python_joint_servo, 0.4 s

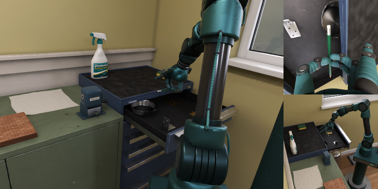R joints 93 11 117 -17 32 -28, 80 -509 1006, 23 -32 -92, 55 -74 39, 1, tips 0 -12 129, 35 91 138, 12 6 131, -12 6 131, -35 82 143. Camera 180 487 1357, 4 -93 -37, -99 -8 9
arm.servo_j([1.622, 0.197, 2.050, -0.295, 0.555, -0.494])
arm.gripper.move(0.001)
arm.move_thumb(0.000, -0.012, 0.129)
arm.move_index(0.035, 0.091, 0.138)
arm.move_middle(0.012, 0.006, 0.131)
arm.move_ring(-0.012, 0.006, 0.131)
arm.move_little(-0.035, 0.082, 0.143)

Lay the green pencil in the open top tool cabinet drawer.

arm.servo_j([1.744, 0.234, 2.138, -0.287, 0.501, -0.619])
arm.gripper.move(0.000)
arm.move_thumb(0.000, -0.009, 0.127)
arm.move_index(0.035, 0.092, 0.138)
arm.move_middle(0.012, 0.003, 0.129)
arm.move_ring(-0.012, 0.003, 0.129)
arm.move_little(-0.035, 0.083, 0.142)
